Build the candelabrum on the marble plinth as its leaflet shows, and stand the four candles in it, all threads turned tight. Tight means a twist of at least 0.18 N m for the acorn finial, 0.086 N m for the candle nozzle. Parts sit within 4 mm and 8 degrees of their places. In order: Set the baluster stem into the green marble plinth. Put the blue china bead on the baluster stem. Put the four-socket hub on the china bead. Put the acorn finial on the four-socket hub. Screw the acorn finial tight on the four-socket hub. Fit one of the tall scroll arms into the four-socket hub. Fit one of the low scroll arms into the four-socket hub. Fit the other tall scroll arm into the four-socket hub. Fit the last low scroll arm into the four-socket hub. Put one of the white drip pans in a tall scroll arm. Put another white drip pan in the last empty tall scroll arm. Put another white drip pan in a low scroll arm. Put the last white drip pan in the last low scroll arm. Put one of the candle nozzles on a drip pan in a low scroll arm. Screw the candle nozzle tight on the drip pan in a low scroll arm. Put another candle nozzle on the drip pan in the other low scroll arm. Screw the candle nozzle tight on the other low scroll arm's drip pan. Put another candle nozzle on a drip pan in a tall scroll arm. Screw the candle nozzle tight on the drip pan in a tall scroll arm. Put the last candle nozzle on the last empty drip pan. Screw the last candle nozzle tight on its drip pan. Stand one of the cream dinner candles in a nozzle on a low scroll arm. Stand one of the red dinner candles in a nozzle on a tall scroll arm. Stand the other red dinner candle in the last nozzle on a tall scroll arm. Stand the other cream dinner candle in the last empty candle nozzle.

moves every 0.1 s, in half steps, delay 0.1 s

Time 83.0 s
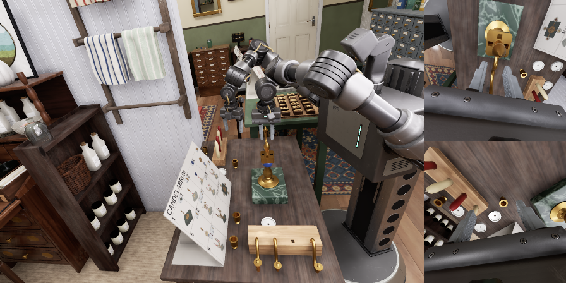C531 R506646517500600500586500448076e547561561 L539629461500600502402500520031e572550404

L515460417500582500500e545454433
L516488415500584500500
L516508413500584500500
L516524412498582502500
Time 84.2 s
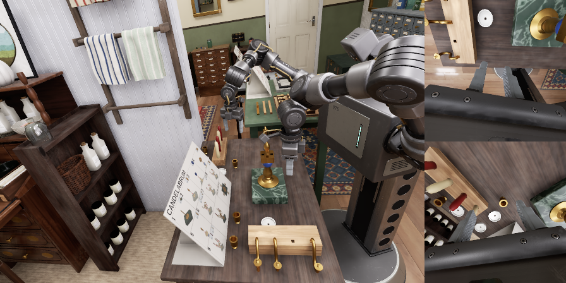C531 R506646517500600500586500448076e547561561 L550635409500600501538499592031e587541361

L517560410500584502500e507536430
L518560412498584500500e503550419
L518560412498582500500e500568411
L517562410498582500500e505574409
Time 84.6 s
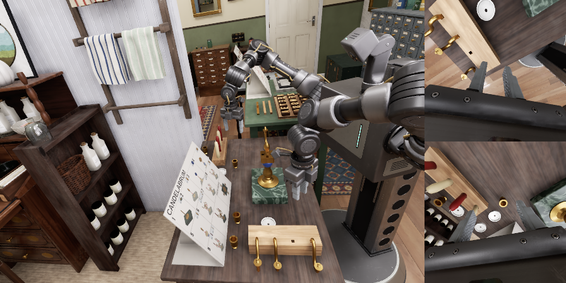C531 R506646517500600500586500448076e547561561 L553647391500600501583500556031e589549346

L516560412500582500500e511578410
L516558424500572500500e512572425
L513556439500558500500e509570439
L507552465498536500500e497556463
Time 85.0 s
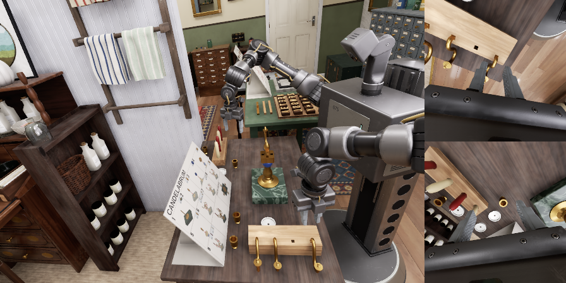C531 R506646517500600500586500448076e547561561 L557660374500600501600500506031e591564329

L503544484498516502500
L500526498
hold
L500500502500500500500
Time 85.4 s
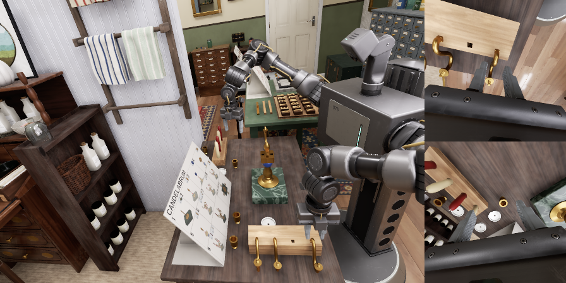C531 R506646517500600500586500448076e547561561 L558669369500600500599500489031e590573324

hold
L500500500
L500506500
L502516500
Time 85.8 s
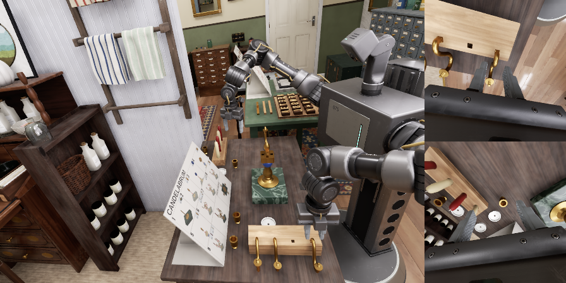C531 R506646517500600500586500448076e547561561 L557669369500600500599500489031e590573324

L502528500502500498500
L500536500
L500538500
L500534500
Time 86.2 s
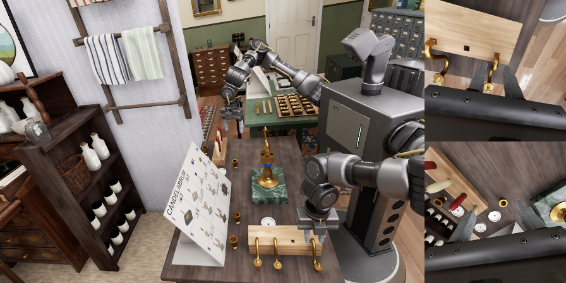C531 R506646517500600500586500449076e547561561 L558675369501600501599500489031e588576323

L500524500500500500469
L500512500
hold
hold
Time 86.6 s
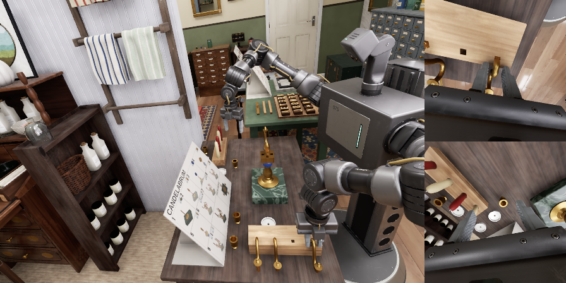C531 R506646517500600500586500448076e547561561 L558679369501600501599499489018e586580323

hold
hold
L500490500
L500472500
L500452500
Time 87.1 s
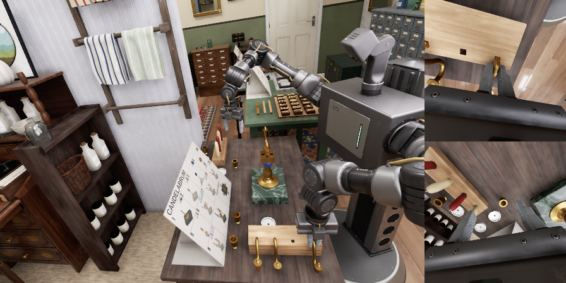C531 R506646517500600500586500448076e547561561 L558679369501600501599499489011e586580323

L500440502e521456506
L500440512498494502500e516452513
L497442528498486502500e503454525
L494446554500472500500e486458540
